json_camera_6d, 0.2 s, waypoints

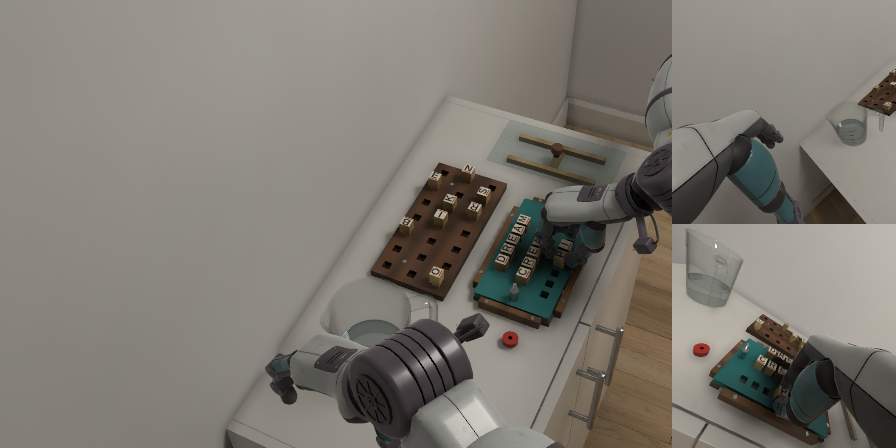R 360 46 1508, 0 62 78, -86 -40 31, 4, tips 21 40 153, 24 74 155, 9 56 79. L 10 214 1054, 9 66 75, 76 44 -48, 119, tips 22 14 152, 30 -130 154, 6 -130 154. Camera 1242, -9 -65 -75
{"right": {"position": [0.360, 0.046, 1.508], "rotation": [-0.512, 0.673, -0.534, -0.859, -0.403, 0.315], "gripper": 0.004, "thumb": [0.021, 0.040, 0.153], "index": [0.024, 0.074, 0.155], "middle": [0.009, 0.056, 0.079]}, "left": {"position": [0.010, 0.214, 1.054], "rotation": [0.645, -0.611, 0.460, 0.759, 0.444, -0.476], "gripper": 0.119, "thumb": [0.022, 0.014, 0.152], "index": [0.030, -0.130, 0.154], "middle": [0.006, -0.130, 0.154]}}

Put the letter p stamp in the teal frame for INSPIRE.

{"right": {"position": [0.360, 0.046, 1.508], "rotation": [-0.512, 0.672, -0.535, -0.859, -0.404, 0.314], "gripper": 0.002, "thumb": [0.022, 0.040, 0.153], "index": [0.024, 0.073, 0.155], "middle": [0.009, 0.056, 0.078]}, "left": {"position": [0.010, 0.214, 1.054], "rotation": [0.645, -0.611, 0.460, 0.759, 0.444, -0.476], "gripper": 0.119, "thumb": [0.022, 0.014, 0.152], "index": [0.030, -0.130, 0.154], "middle": [0.006, -0.130, 0.154]}}
